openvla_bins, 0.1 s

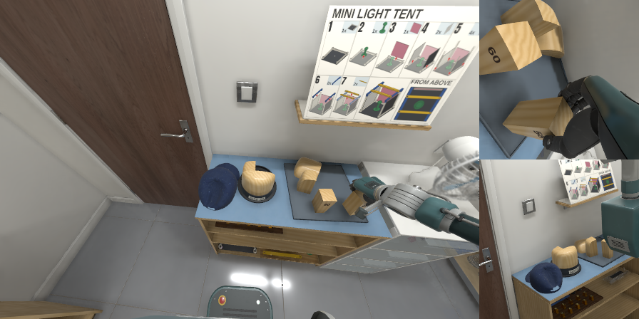R 481 147 628, 44 54 72, -25 -70 68, 49, tips 15 14 125, 21 78 125, 4 77 126, -13 77 122, -28 73 109. Base. Camera 708, 0 -66 -75

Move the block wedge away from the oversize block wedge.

128 128 128 128 128 128 90 128 128 128 128 128 128 128 128 128 128 128 128 128 128 128 128 128 128
